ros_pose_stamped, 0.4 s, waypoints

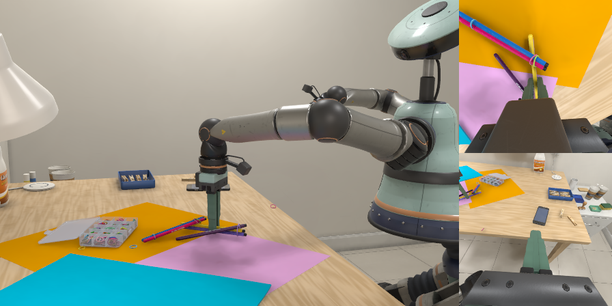R 489 -46 172, 59 60 -54, 71 -70 -1, 0. L 419 484 19, -1 0 -100, 12 -99 0, 7. Camera -229 1531 417, 49 -85 -17, -87 -50 0
right_pose: {position: {x: 0.4890, y: -0.0456, z: 0.1718}, orientation: {x: -0.811, y: -0.338, z: -0.440, w: 0.187}}
right_gripper: {position: 0.0000}
left_pose: {position: {x: 0.4186, y: 0.4841, z: 0.0190}, orientation: {x: 0.998, y: 0.062, z: -0.003, w: 0.002}}
left_gripper: {position: 0.0068}

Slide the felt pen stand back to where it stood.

right_gripper: {position: 0.0005}
left_pose: {position: {x: 0.4186, y: 0.4840, z: 0.0191}, orientation: {x: 0.998, y: 0.062, z: -0.003, w: 0.002}}
left_gripper: {position: 0.0043}
